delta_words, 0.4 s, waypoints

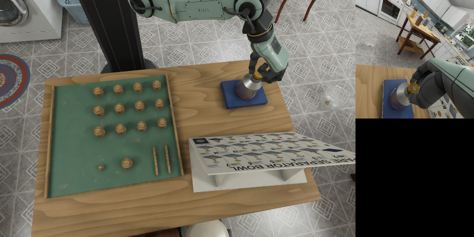R 317 546 379, 0 100 0, 87 0 -49, 26, tips 16 33 148, 31 77 149, 8 80 149, -13 51 67. Base. Camera 707, 6 94 35, 100 -6 0

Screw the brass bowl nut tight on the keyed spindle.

R up 1 near 1 cw 23 close 16t508523493i498491497m500490496r500500500 B500500500
